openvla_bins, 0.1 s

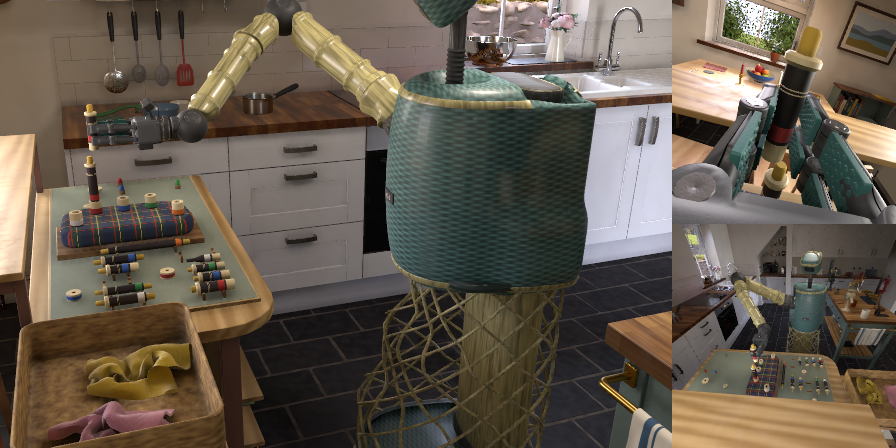R -592 -227 1801, -94 12 -32, -34 -34 87, 22. Base. Camera 741, 1 -93 -36

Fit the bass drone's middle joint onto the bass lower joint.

126 129 130 128 128 128 0 128 128 128
